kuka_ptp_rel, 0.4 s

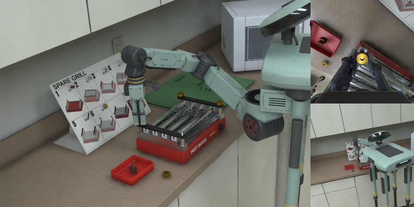R joints 42 108 -65 99 -67 110 -133, 668 88 136, 0 1 -100, 31 -95 -1, 26. Torso joints 616. Base. Camera 33 1466 894, 35 -84 -42, -93 -35 -7

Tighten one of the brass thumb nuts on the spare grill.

PTP_REL {A1 0.50, A2 0.77, A3 -0.58, A4 0.10, A5 0.68, A6 -0.93, A7 6.23}
GRIP(0.0)
